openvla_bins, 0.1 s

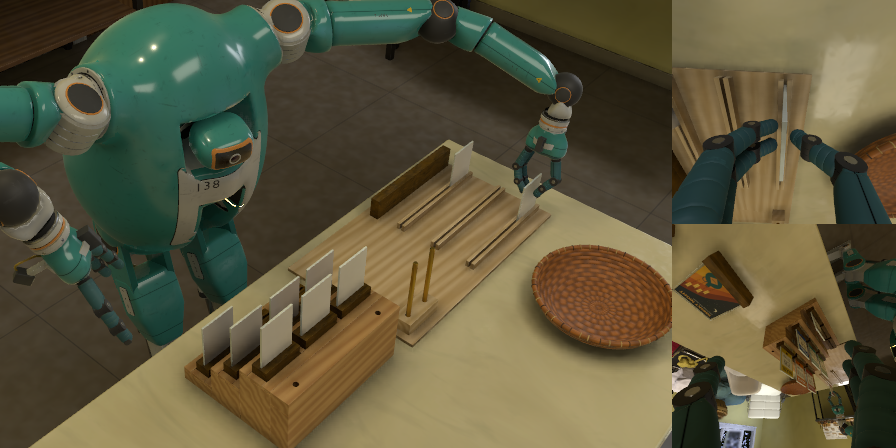R -318 108 1301, 41 60 68, -31 -61 73, 126, tips 0 -75 146, 12 74 147, -12 74 147. L 431 -80 1977, -18 84 51, 77 44 -47, 13, tips 0 15 146, 12 -14 147, -12 -15 146. Base. Camera 2025, 5 -77 -64

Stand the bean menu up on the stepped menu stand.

128 128 128 128 128 128 255 128 128 128 128 128 128 128 128 128 128 130 130 128 128 128 6 128 128 128 128 128 128 128 128 128 128 128 128
